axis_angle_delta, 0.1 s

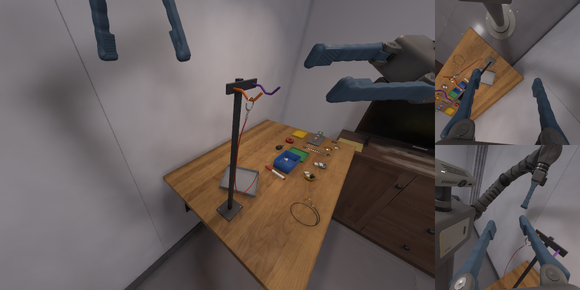R 342 -137 584, -19 98 -1, 86 17 48, 58. L 389 147 605, 0 0 -100, 11 99 0, 124. Camera 109 6 607, 84 5 -54, 6 -100 0

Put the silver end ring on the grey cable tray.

right position: 2.4 1.8 -1.1; rotation: 0.62 0.30 -0.72 22.8; gripper: 5.8
left position: 0.0 0.0 0.0; rotation: 0.94 -0.33 -0.01 0.1
